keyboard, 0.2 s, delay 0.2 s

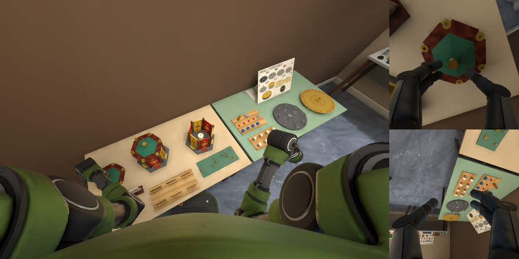R 437 663 240, 28 91 32, -75 0 66, 61, tips 0 -40 145, 12 38 147, -12 38 147. L -601 926 192, 5 100 -2, -98 5 19, 42, tips 0 30 145, 12 -29 147, -12 -29 147. Base. Head -3 60. Camera 1823, 0 87 50, 100 0 0

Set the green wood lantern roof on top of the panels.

L> f12 x16 thumb 0 -3 0 index 0 3 0 middle 0 3 0
